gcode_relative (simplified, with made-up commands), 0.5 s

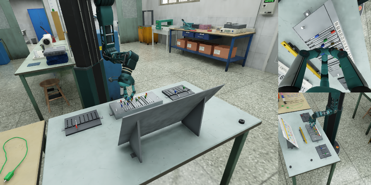R 246 -197 907, 0 -1 -100, 31 95 -1, 1, tips 0 -10 152, 5 3 151, -8 5 152. Base. Camera 568 -937 1375, -28 83 -48, 96 28 -6

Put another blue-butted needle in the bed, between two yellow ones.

G91 G1 X11.2 Y9.8 Z-19.4 A0.0 B0.0 C0.0 S0.0
M100 (thumb) 0.0 0.8 -1.0
M100 (index) 1.7 0.8 0.7
M100 (middle) 0.1 -1.0 -0.2
